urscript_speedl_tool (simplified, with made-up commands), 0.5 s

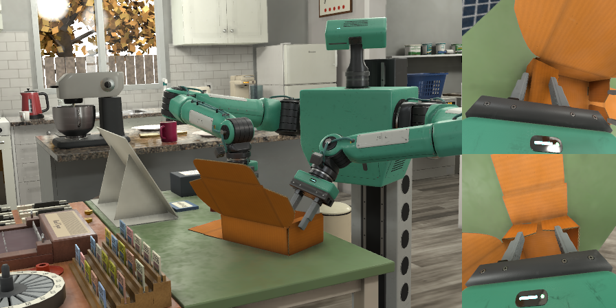R 12 378 1545, 0 100 -1, 69 1 72, 60. L 145 380 1383, -56 77 -32, -71 -24 67, 41. Base. Camera 457, -1 15 99, 100 4 0

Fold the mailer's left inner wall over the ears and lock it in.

right: speedl(in_tool([0.000, 0.000, 0.000, 0.00, 0.00, 0.00]), a=5)
right: rq_move(112)
left: speedl(in_tool([-0.005, 0.000, 0.015, 0.19, -0.01, 0.14]), a=5)
left: rq_move(161)
set_base([0.000, 0.000, 0.000])
